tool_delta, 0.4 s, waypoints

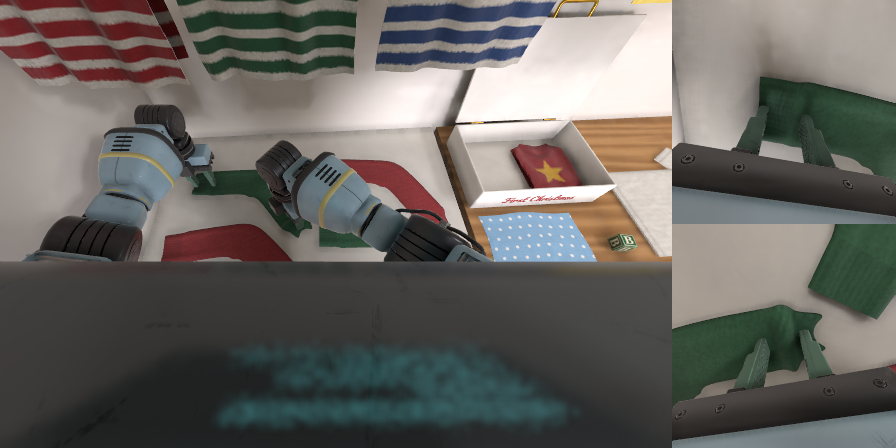R -109 594 334, -1 100 0, 61 0 -79, 38. L -376 594 454, -1 100 0, 100 1 7, 38. Base. Head 0 62. Camera 728, 0 88 47, 100 0 0

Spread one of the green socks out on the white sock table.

R500501503500500500494 L499512502499499501494 B499500500
